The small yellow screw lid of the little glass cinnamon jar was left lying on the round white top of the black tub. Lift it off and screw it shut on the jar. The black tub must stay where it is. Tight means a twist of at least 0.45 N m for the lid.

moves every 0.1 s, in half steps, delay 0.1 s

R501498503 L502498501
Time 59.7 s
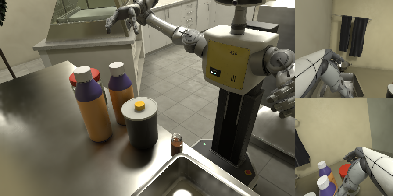C535 R469562473488559420402481500104t509490633i525612635m507613635r489613631e489574591 L566570343425564517548535581104t509510633i525388635m506387635r489387631e635633349

R503498491504496501500t501503501i500497501m500496500r500496500 L492504499501496503500t501496501i500504501m500504500r500504500e508506503
R508498473509490505500t501507501i500493501m500493500r500493500 L475516498502488505500t501493501i500507501m500507500r500507500e520514505
R511502453514482507500t502510500i500490500m500490500r500490500 L458532498505478510500t502490500i500510500m500510500r500510500e511528510
R512506436520476509500t502511500i500490500m500489500r500489500 L445544499508472513500t502490500i500510500m500511500r500511500
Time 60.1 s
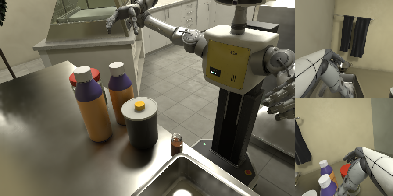C535 R470562470491562422402479495096t509495634i525607636m506608635r489608631e484576587 L562572342423562513542535584095t510505634i525393636m506392635r489392631e637634349

R514510426524472511500t502509499i500491499m500489500r500489500 L438550507507470515500t502490500i500510500m500511500r500511500
R516514425524470511500t501509500i500491500m500489500r500489500 L440554514507470515500t502490500i500510500m500511500r500511500
R517516430523470513500t502510500i500490500m500489500r500489500 L446558525507468515500t502490500i500510500m500511500r500511500
R518518432521472512500t502510500i500490500m500489500r500489500 L452560532507468515500t502490500i500510500m500506500r500505500
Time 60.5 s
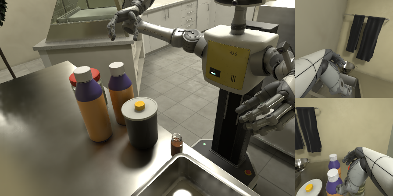C535 R473566453501576435409474468068t512509634i525593636m506592635r489592631e470580564 L548584343415552497516532593066t512490634i525408636m506408635r489408631e630647354

R518520432521472512500t502511500i500489500m500494500r500495500 L457560538507468515500t501497500i500504500m500505500r500505500
R518524432522472510500t501504500i500496500m500495500r500495500 L462562542508470513500t501497500i500503500m500504500r500504500e438560548
R516526431522472510500t500503500i500496500m500496500r500496500 L464564547508470513500t500496500i500502500m500503500e433562557
R518530432522472510500t500499500m500499500 L469564551510468514500t501483498i499509499m500505499
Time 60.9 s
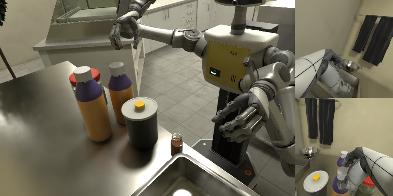C535 R476570441507585447418474449051t513517634i525584636m506585635r489585631e466580551 L540595350412544482494528596056t513486634i525413636m506413635r489413631e621656361

R517530434521472512500t500511499i500492499m500497499 L474562554510468514500t500499500i500501500m500501500
R517530434521472512500t500501500i500499500m500499500 L478560556508468513500e435562581
R517532434523472513500t500503500i500498500m500498500 L482562557508470513500e434574608
R517536436523472513500t499497500i500503500m500500501 L483562560508470513500m500499500e439578629
